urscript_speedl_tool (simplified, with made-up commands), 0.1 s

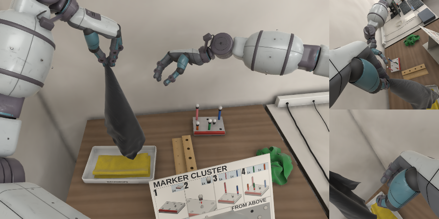R -40 513 760, -66 54 -53, -63 0 78, 35, tips 22 30 153, 30 86 155, 6 86 155. L -190 353 632, -5 99 13, -95 0 -31, 0, tips 19 -46 154, 27 -62 155, 6 -58 153. Base. Camera 931, -4 66 75, 100 6 0

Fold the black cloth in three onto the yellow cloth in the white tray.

right: speedl(in_tool([0.000, 0.000, 0.000, 0.00, 0.00, 0.00]), a=5)
right: rq_move(181)
right: set_thumb([0.000, 0.000, 0.000])
right: set_index([0.000, 0.000, 0.000])
right: set_middle([0.000, 0.000, 0.000])
left: speedl(in_tool([0.000, 0.000, 0.000, 0.00, 0.00, 0.00]), a=5)
left: rq_move(254)
left: set_thumb([0.000, 0.000, 0.000])
left: set_index([0.000, 0.000, 0.000])
left: set_middle([0.000, 0.000, 0.000])
set_base([0.000, 0.000, 0.00])
